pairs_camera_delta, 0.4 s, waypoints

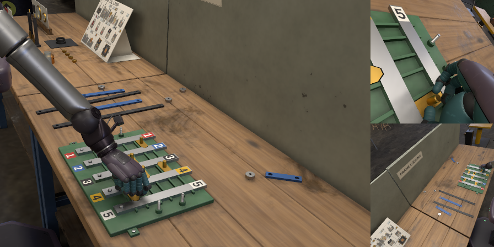R -143 192 1113, 0 91 41, 90 17 -40, 11, tips 17 28 106, 18 66 108, 6 43 74, -10 40 66, -21 39 60. Base. Camera 702, 5 -89 -45

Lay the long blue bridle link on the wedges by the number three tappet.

position x=-13 y=-52 z=+34 rotation rx=+0.8 ry=-12.0 rz=-5.8 grip=+8 thumb thumb_x=-1 thumb_y=-6 thumb_z=+0 index index_x=-1 index_y=+6 index_z=+0 middle middle_x=+0 middle_y=+0 middle_z=+0 ring ring_x=+0 ring_y=+0 ring_z=+1 little little_x=+1 little_y=+0 little_z=-1 | base forward=+0 left=+0 turn_left=+0.0
